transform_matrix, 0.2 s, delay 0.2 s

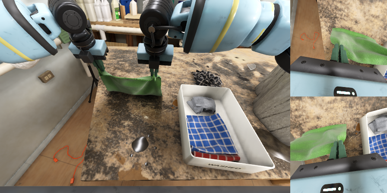R 558 -37 224, 30 -4 -95, -13 -99 0, 4. L 591 189 227, 30 -3 -95, -11 -99 0, 4. Base. Head 0 47. Camera 183 0 485, 68 0 -73, 0 -100 0
right matrix: 0.946 -0.131 0.297 0.558 -0.125 -0.991 -0.041 -0.037 0.300 0.001 -0.954 0.224; gripper: 0.004
left matrix: 0.946 -0.111 0.305 0.591 -0.106 -0.994 -0.033 0.189 0.307 -0.001 -0.952 0.227; gripper: 0.004
base: 0.000 0.000 0.000
head: 0.000 0.821

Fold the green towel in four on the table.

right matrix: 0.973 -0.056 0.226 0.540 -0.053 -0.998 -0.020 -0.037 0.227 0.008 -0.974 0.262; gripper: 0.001
left matrix: 0.972 -0.047 0.228 0.555 -0.046 -0.999 -0.013 0.190 0.229 0.002 -0.974 0.264; gripper: 0.001
head: 0.000 0.823
